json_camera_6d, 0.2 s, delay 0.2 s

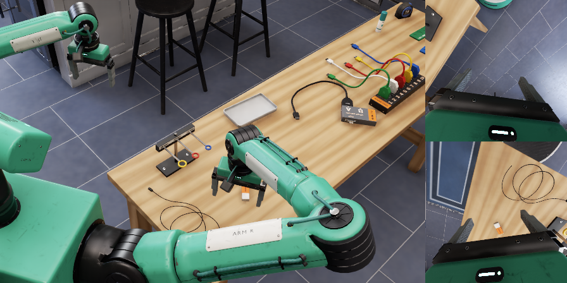R 65 146 1234, -5 69 72, -96 -22 15, 110. L -366 -194 1421, -5 69 72, -96 -22 15, 110. Base. Camera 1119, 4 -69 -72
{"right": {"position": [0.065, 0.146, 1.234], "rotation": [-0.265, 0.685, -0.678, -0.963, -0.223, 0.151], "gripper": 0.110}, "left": {"position": [-0.366, -0.194, 1.421], "rotation": [-0.266, 0.686, -0.677, -0.963, -0.223, 0.152], "gripper": 0.110}, "base": [0.000, 0.000, 0.000]}

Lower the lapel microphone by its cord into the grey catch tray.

{"right": {"position": [0.065, 0.146, 1.234], "rotation": [-0.265, 0.687, -0.677, -0.963, -0.222, 0.151], "gripper": 0.110}, "left": {"position": [-0.366, -0.194, 1.420], "rotation": [-0.266, 0.687, -0.677, -0.963, -0.222, 0.152], "gripper": 0.110}, "base": [0.020, -0.050, 0.075]}
